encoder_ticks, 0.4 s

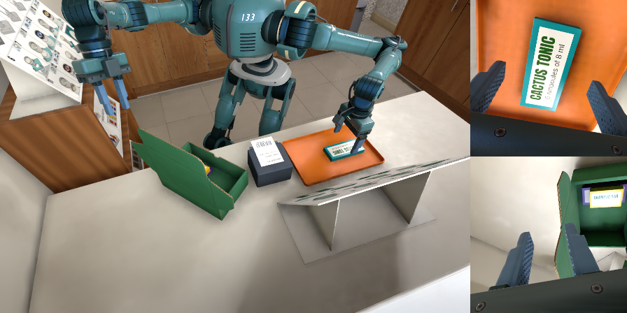R joints 105 4 -72 40 -93 92 -52, 636 -27 315, 27 25 -93, -96 3 -28, 36. L joints 112 121 -108 125 -98 97 -36, 220 494 73, 0 -1 -100, -66 -75 0, 91. Torso joints 310. Base. Camera 895 500 717, -52 -36 -78, -52 85 -4
3242,2095,1225,2508,994,3091,1452,36,3326,3421,816,3472,931,3155,1640,91,310,0,0,2048

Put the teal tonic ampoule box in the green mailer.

3242,2095,1225,2508,994,3090,1452,36,3303,3421,761,3458,897,3086,1634,76,310,0,0,2048
